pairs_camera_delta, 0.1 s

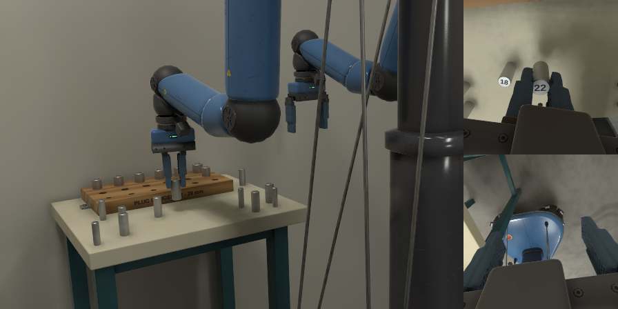R 210 -79 1492, 5 98 19, 90 -13 42, 94. L -127 61 1221, 5 98 19, 98 -8 19, 21. Base. Camera 358, -5 -98 -19

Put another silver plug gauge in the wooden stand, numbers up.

R: position x=+0 y=+0 z=+0 | L: position x=+0 y=-31 z=+18 rotation rx=+0.0 ry=-0.5 rz=-0.1 grip=-21 | base forward=+0 left=+0 turn_left=+0.0
